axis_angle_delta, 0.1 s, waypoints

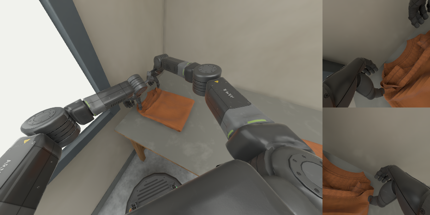R 693 -229 58, -10 -18 -98, 86 49 -18, 55, tips 15 12 124, 21 82 125, 4 82 125, -12 82 122, -28 83 109. L 543 -58 58, -15 -9 -98, -86 -48 17, 55, tips 15 -12 125, 21 -82 125, 4 -82 126, -13 -83 122, -28 -84 109. Base. Head -22 48. Camera 89 -31 572, 58 -25 -77, -37 -93 2

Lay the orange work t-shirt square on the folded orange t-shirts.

right position: 0.0 0.0 -1.0; rotation: 0.76 0.34 0.56 2.7; gripper: 5.6; thumb: 0.0 -0.1 0.0; index: 0.0 0.1 0.0; middle: 0.0 0.1 0.0; ring: 0.0 0.1 0.0; little: 0.0 0.0 0.0
left position: -0.2 -0.5 -1.0; rotation: 0.12 0.20 0.97 0.6; gripper: 5.7; thumb: 0.0 0.1 0.0; index: 0.0 -0.1 0.0; middle: 0.0 0.0 0.0; ring: 0.0 -0.1 0.0; little: 0.0 0.1 0.0
base: 0.0 0.0 0.0
